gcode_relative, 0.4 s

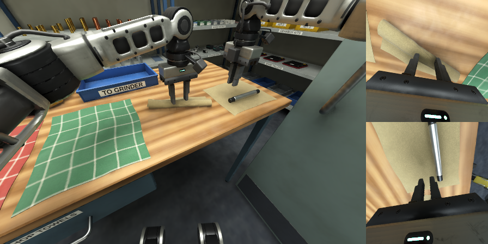R 558 -216 917, 0 0 -100, -91 -41 0, 15. L 500 -10 884, 1 -1 -100, -43 90 -1, 40. Base. Head -3 43. Camera 122 -4 1120, 73 -4 -68, -5 -100 0

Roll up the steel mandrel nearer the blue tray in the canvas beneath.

T2 G91 G1 X11.0 Y1.4 Z-1.5 A0.0 B0.0 C0.0 S39.9
